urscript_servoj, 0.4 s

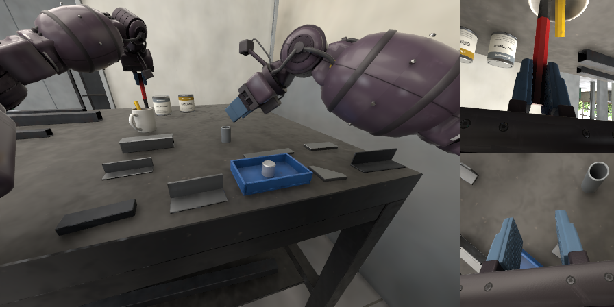R joints 127 30 -54 84 -83 64 -8, 681 224 138, -1 76 -65, 100 0 -1, 41. L joints 148 102 -90 73 -112 93 -124, 729 673 207, 29 52 -80, -87 50 1, 14. Torso joints 81. Head 30 26. Camera 332 46 215, 78 45 -45, 50 -87 0
servoj([2.2171, 0.5202, -0.9368, 1.4682, -1.4538, 1.1198, -0.1347]) # right
rq_move(145) # right
servoj([2.5904, 1.7757, -1.5738, 1.2690, -1.9601, 1.6295, -2.1726]) # left
rq_move(217) # left
set_torso([0.081])
set_head([0.5226, 0.4622])

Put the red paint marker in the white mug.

servoj([2.4769, 1.8249, -1.6027, 1.3501, -1.9313, 1.5110, -2.0915]) # left
rq_move(255) # left
